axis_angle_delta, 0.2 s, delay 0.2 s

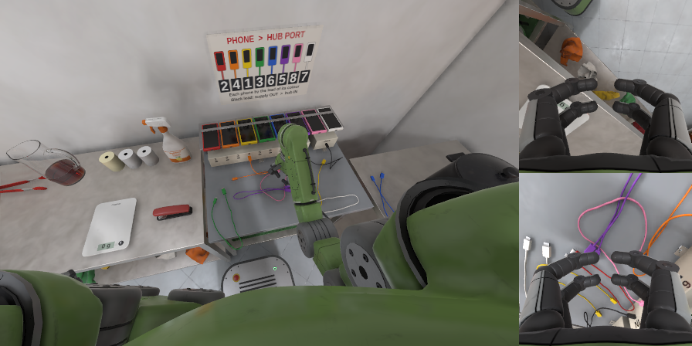R 455 -197 84, 0 -1 -100, 89 45 0, 14, tips 18 -15 131, 18 15 130, -18 15 131, -18 -15 130. L 176 555 103, 0 0 -100, -71 71 0, 21, tips 18 18 131, 18 -18 130, -18 -19 130, -18 19 131. Base. Camera 99 -13 740, 52 -11 -85, -20 -98 0

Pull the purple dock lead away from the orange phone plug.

right position: -0.2 8.6 -2.1; rotation: 0.31 0.06 -0.95 15.6; gripper: 1.4; thumb: 0.0 0.0 0.0; middle: 0.0 0.1 0.0; ring: 0.0 0.0 0.0
left position: 0.0 0.0 0.0; rotation: -0.80 -0.60 -0.08 0.1; gripper: 2.0; thumb: 0.0 -0.1 -0.1; index: 0.0 0.0 0.0; middle: 0.0 0.0 0.0; ring: 0.0 0.0 0.0
base: 0.0 0.0 0.0
